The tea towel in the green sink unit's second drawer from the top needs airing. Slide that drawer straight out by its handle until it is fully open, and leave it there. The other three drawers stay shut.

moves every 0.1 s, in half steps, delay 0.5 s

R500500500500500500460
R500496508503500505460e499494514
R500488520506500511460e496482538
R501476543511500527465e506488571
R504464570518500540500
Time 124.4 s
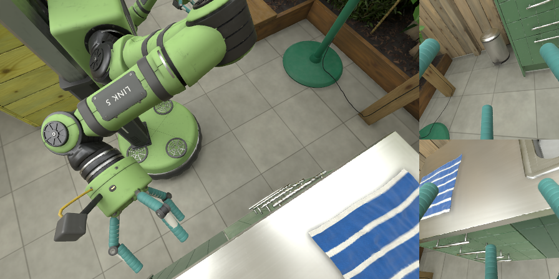C568 R484582243565529430427501432102e505550319 L492624438570507429430495429102e398662461

R509456598522508553500
R517458618521520557500
R529470628515534556500e545640650
R545486630506544548500e534680642
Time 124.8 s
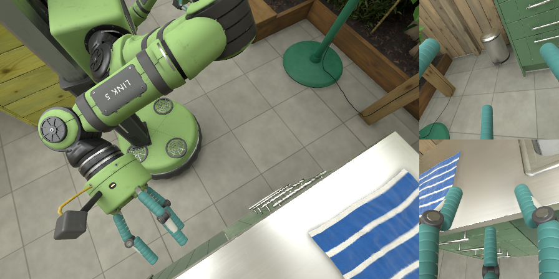C568 R484581244564533431427500432057e505549321 L492624438570507429430495429102e398662461

R561510621497550536500e517712616
R578534608487552524500
R588558591481544512500
R593578574479534504500
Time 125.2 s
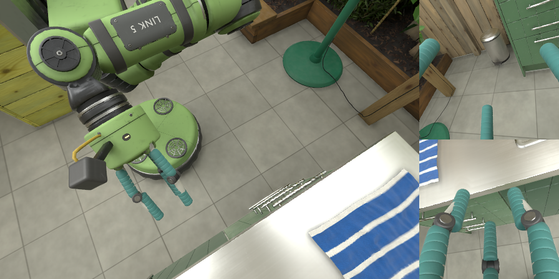C568 R487574264541561432424483438046e512561348 L492624438571507429430495429102e398661461

R595592556478520496500e438686514
R594604542480508490500e429666500
R592612527484496487500e422642494
R592618519488486487500e417618497
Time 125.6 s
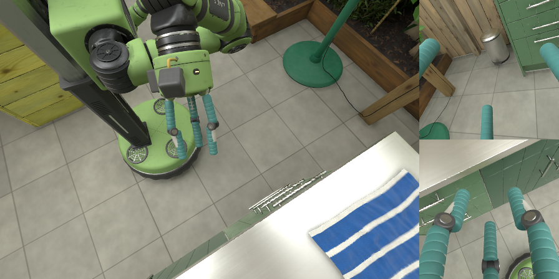C568 R499577284508561421413465464046e512599366 L492624438571508429430494429102e398662462

R590618508494476491500e419598498
R591622502496468497500e422578504
R591620494498460502500
R590622490500456508500
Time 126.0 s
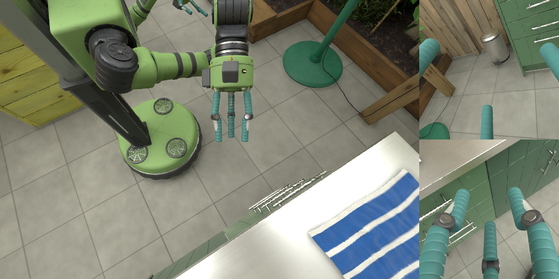C568 R515594292503550413409465476046e500629368 L492624438570508429430495429102e398662462

R587622485501450516500
R585624483501446523500
R582626480499444533500
R578624479500442541500
